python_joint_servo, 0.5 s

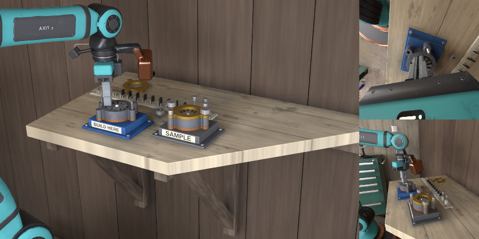R joints 19 -26 125 0 81 46, 369 -106 78, 0 0 -100, 91 41 0, 3. Camera -925 -918 712, 83 38 -42, 41 -91 -2
arm.servo_j([0.333, -0.460, 2.188, 0.001, 1.414, 0.810])
arm.gripper.move(0.003)

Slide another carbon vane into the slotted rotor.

arm.servo_j([0.331, -0.460, 2.193, 0.001, 1.408, 0.812])
arm.gripper.move(0.000)
